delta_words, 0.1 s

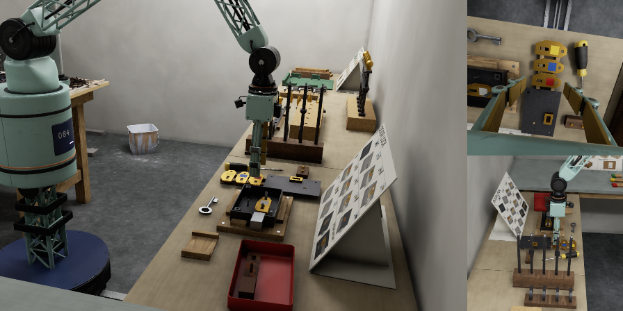R 102 528 1315, 0 100 -1, 23 1 97, 103. Base. Camera 1362, 1 35 93, 100 -4 0

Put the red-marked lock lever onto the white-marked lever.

R down 26 away 4 tipaway 1 B500500500
